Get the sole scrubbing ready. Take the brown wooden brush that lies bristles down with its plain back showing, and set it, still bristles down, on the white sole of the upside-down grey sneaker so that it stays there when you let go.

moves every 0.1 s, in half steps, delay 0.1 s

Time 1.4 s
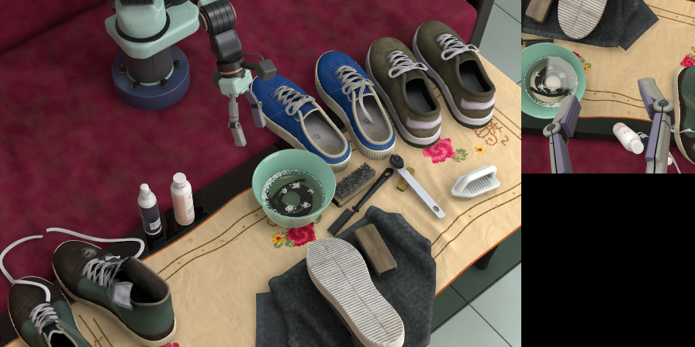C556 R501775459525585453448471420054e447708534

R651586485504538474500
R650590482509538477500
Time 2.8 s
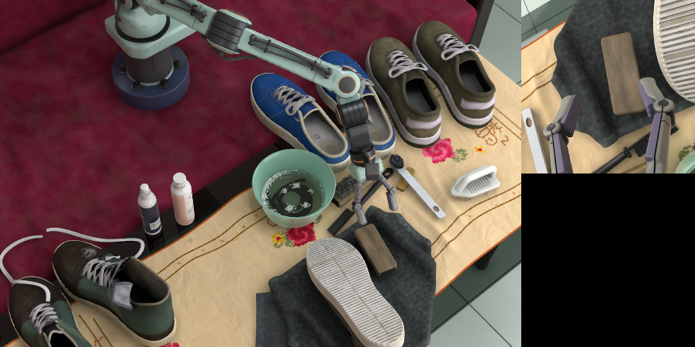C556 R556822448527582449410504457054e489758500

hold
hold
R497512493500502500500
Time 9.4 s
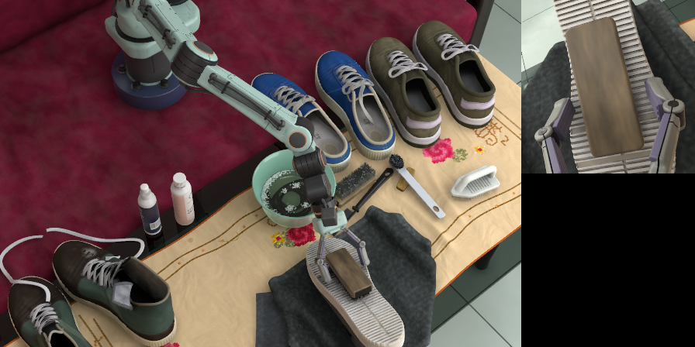C556 R540823419532565432409501458064e474764487

R496480509
R491458521502500500500
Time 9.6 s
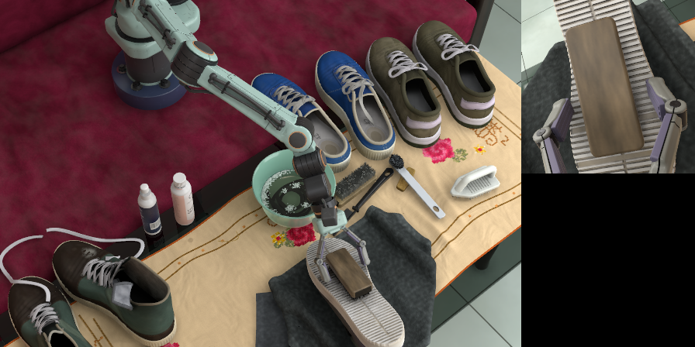C556 R540823419532565432409501458071e474764487

R484428533509500504500
R480404543517500508500
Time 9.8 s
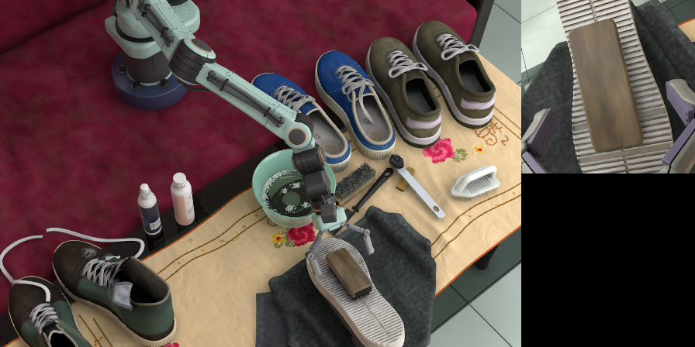C556 R539820420533566432409502458092e472762487

R477390548524500512500
R478396544524500512500
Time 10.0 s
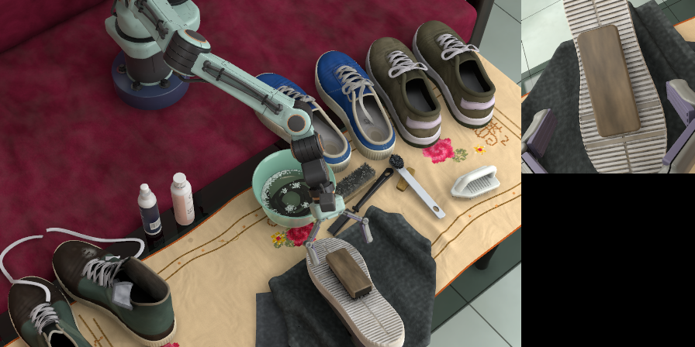C556 R538814423532568434409502458092e470756488

R481414537520500511500
R488440526515500507500
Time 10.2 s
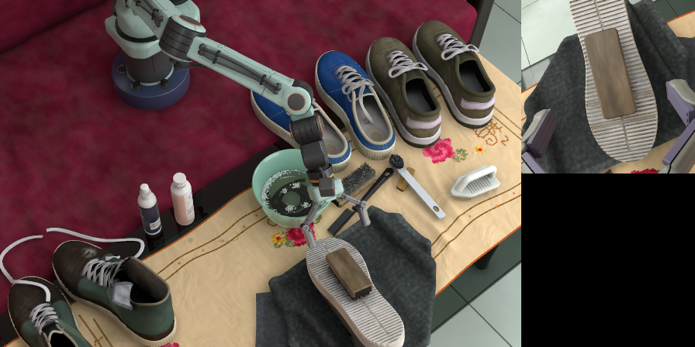C556 R536805427529573439409502458092e469750490

R493466515
hold
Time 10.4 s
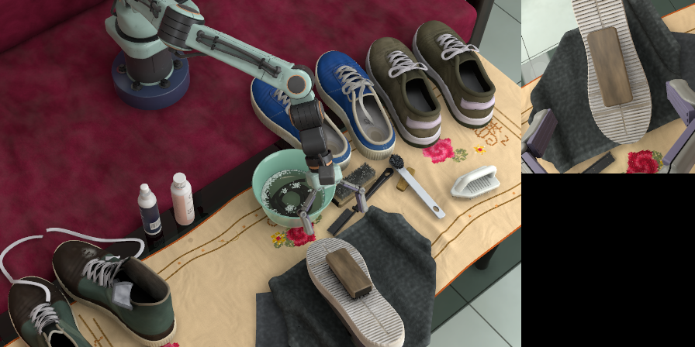C556 R535799429528577442409501458092e469746492

hold
hold
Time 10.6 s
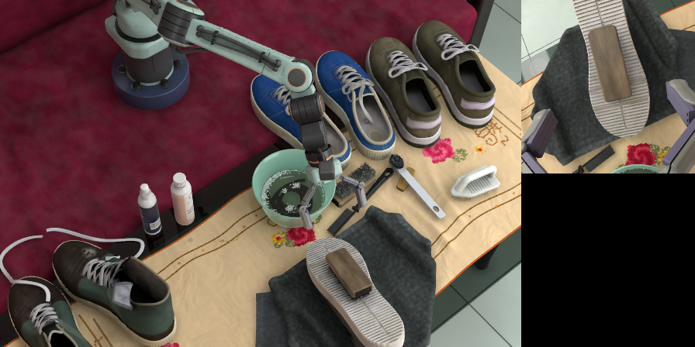C556 R534797430527578444409501458092e469745493

R500500500
hold
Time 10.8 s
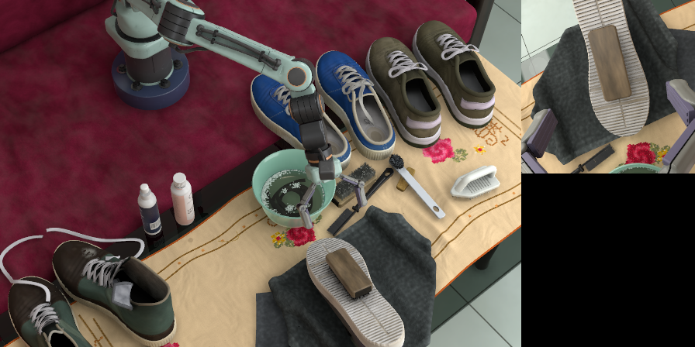C556 R534797430527578444409501458092e469745493

hold
hold
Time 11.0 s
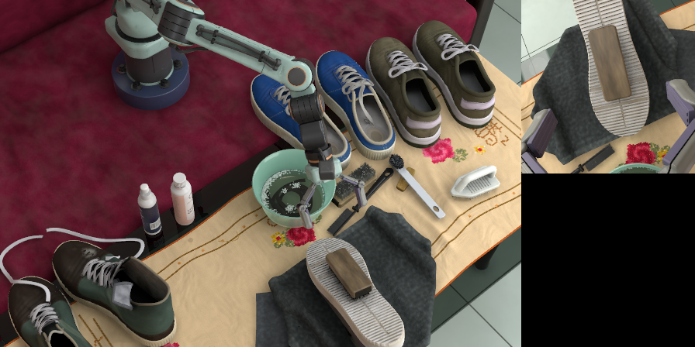C556 R534797430527578444409501458092e469745493

hold
hold
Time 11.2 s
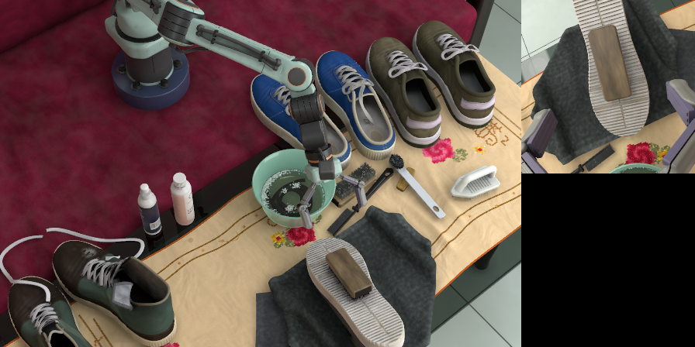C556 R534797430527578444409501458092e469745493

hold
hold
